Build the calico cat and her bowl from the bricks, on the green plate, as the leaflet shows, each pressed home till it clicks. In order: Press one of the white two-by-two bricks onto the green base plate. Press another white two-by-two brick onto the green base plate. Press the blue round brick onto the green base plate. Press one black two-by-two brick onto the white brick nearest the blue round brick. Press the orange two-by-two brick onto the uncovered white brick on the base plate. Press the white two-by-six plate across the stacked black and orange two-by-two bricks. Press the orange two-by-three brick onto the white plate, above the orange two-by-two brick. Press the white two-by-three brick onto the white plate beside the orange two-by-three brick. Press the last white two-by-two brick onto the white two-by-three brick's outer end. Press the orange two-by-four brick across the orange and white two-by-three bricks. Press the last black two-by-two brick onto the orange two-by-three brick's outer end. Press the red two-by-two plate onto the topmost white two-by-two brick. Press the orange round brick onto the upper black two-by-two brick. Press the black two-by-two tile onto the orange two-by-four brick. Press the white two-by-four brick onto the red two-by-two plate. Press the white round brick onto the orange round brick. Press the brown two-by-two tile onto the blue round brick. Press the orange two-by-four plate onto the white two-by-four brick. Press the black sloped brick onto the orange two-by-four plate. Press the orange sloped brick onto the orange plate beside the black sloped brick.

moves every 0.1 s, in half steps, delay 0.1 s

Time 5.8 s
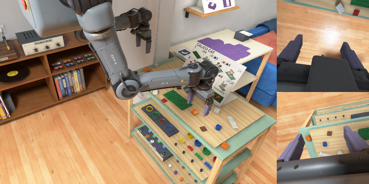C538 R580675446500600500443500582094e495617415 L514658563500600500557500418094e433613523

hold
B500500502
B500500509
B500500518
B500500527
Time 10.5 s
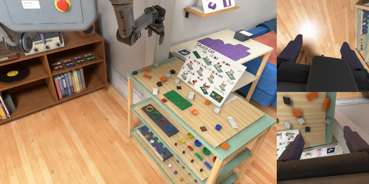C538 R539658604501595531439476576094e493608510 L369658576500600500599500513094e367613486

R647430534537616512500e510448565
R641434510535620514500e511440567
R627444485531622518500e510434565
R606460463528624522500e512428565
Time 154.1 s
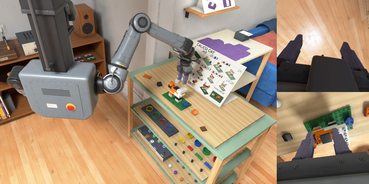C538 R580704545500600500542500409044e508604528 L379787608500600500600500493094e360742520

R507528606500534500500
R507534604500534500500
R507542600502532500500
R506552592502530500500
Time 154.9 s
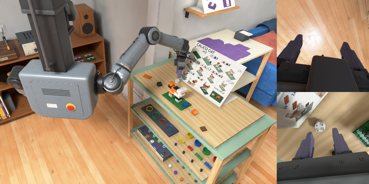C538 R582721585499600499498499400044e522624536 L379787608500600500600500493094e360742520

R500516502
hold
hold
hold
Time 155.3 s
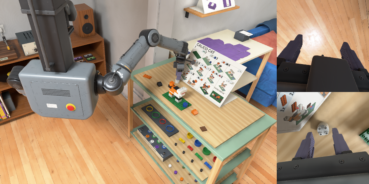C538 R582726586500600500497500400044e522627539 L378787608500600500600500493094e360742520

R500514500
R498528500e501524514
R498534498e501528516
R500532500e501526514
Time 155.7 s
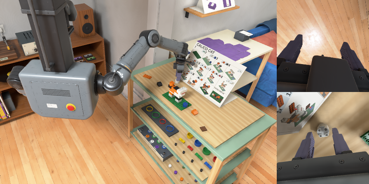C538 R582729586500600500497500400044e522630540 L379787608500600500600500493094e360742520

R502526500e503522510
R500520500e503518508
hold
R500502500
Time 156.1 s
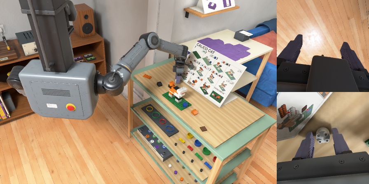C538 R582735586500600500497500400044e522635542 L379787608500600500600500493094e360742520

hold
R500500500500500500475
hold
R500502500
hold
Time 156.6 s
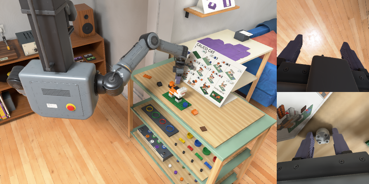C538 R582735586500600500497500400039e522635542 L379787608500600500600500493094e360742520

hold
hold
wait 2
R500484500
R498462496500498500500
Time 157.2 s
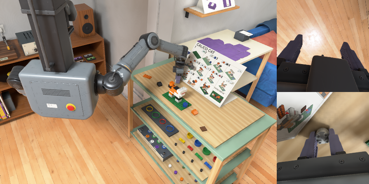C538 R582735586500600500497500400029e522635542 L379787608500600500600500493094e360742520

R493436488500494500500
R490422477500488500500
R481418459500480502500
R474422442498472502500
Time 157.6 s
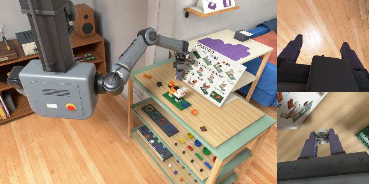C538 R581723583500600501502501400029e518626540 L379787608500600500600500493094e360742520

R467432426498466500500
R462446416498460500500
R458462411498456500500
R458474409498456500500
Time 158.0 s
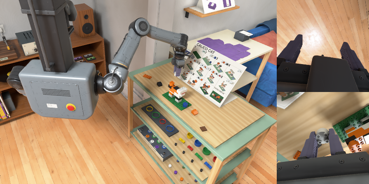C538 R574707568500600501527500404029e505613538 L379787608500600500600500493094e360742520

R464486418498460500500
R471498434500468502500
R481508457500478502500
R491514479498488500500
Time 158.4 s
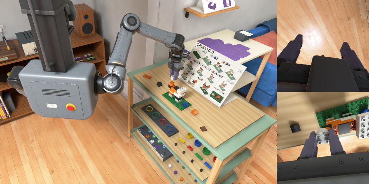C538 R566704550500600501554500416029e494609539 L378787608500600500600500493094e360742520

R497510490
hold
R500500500
hold
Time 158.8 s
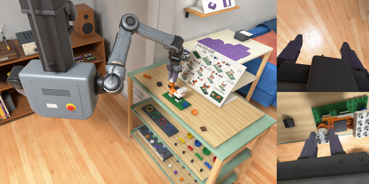C538 R565706547500600500558500419029e493610541 L379787608500600500600500493094e360742520

hold
R500506500
R500512500
R500512498
R498508498
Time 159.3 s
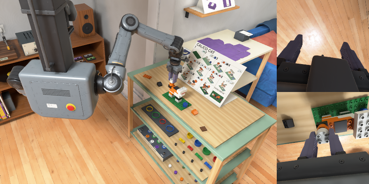C538 R565707547500600500558500419030e493611541 L379787608500600500600500493094e360742520

R498510498
R498514496
R498518496
R496518496500500500500
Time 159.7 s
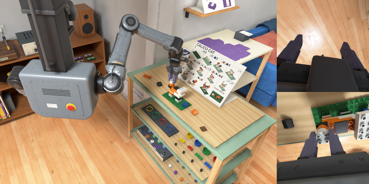C538 R564708547500600500558500419030e493611542 L379787608500600500600500493094e360742520

hold
hold
hold
R498508498500500502514
R498502500
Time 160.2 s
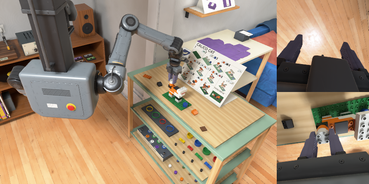C538 R564708547501600500559500419030e493611542 L379788608500600500600500493094e360742520

R500500500
hold
hold
hold
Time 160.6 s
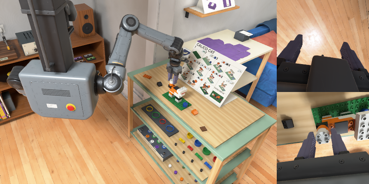C538 R564708547500600500559500419044e493611542 L379787608500600500600500493094e360742520

hold
hold
R502480496
R505460488498502500500
R518452465496504504500
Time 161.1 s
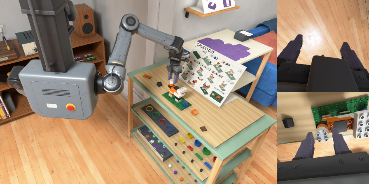C538 R565705546500600500558500419044e493611541 L378787608500600500600500493094e360742520

R532456438494508506503
R542468413495510508500e555478458
R547482403493512511500
R549494398493514513500
